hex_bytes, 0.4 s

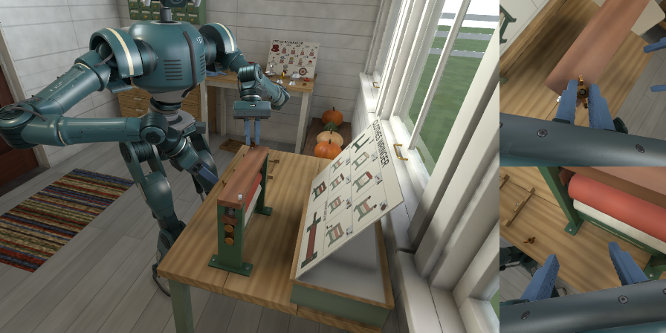R -99 449 705, 58 76 29, 45 0 -89, 67. L 26 389 799, 7 84 -54, -99 -1 -13, 16. Base. Camera 1360, 2 51 86, 100 -4 0

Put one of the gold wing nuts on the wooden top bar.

80080080080080080062E8008008008057FD8078BC800800800
